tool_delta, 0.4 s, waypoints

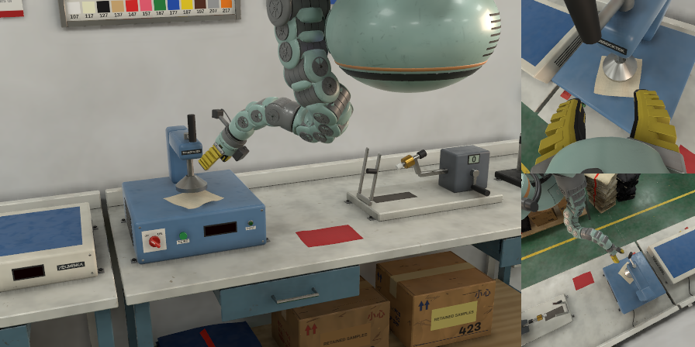R -144 444 1585, -57 71 41, 55 -3 83, 61. Camera 1520, -1 29 96, 100 3 0

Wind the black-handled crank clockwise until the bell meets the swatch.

R572503433500499500499
